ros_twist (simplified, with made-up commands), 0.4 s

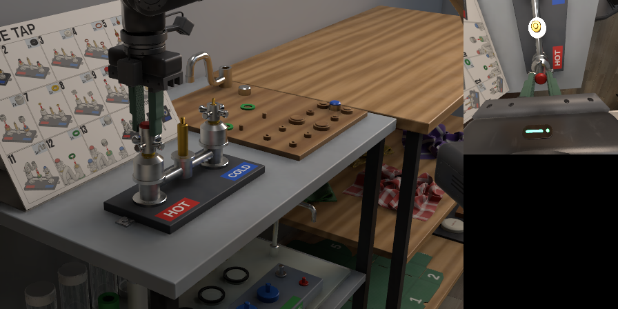R 106 673 148, 0 0 -100, -73 -69 0, 24. Base. Camera -925 768 546, 89 -20 -40, -21 -98 1

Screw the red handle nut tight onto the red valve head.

twist: {linear: {x: 0.000, y: 0.000, z: 0.000}, angular: {x: 0.00, y: 0.00, z: -1.15}}
gripper: {position: 0.039}
cmd_vel: {linear: {x: 0.000, y: 0.000}, angular: {z: 0.000}}
